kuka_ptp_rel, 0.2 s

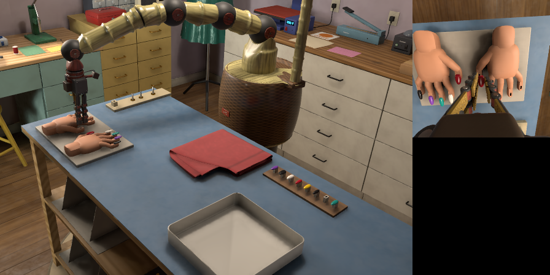R joints 4 70 2 40 0 68 -14, 850 -63 874, 1 0 -100, 17 -99 0, 16. Torso joints 216. Camera 1233 1491 1661, -47 -74 -49, -85 52 3

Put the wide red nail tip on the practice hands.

PTP_REL {A1 -0.05, A2 -0.03, A3 0.09, A4 0.11, A5 0.00, A6 -0.18, A7 0.05}
GRIP(10.0)
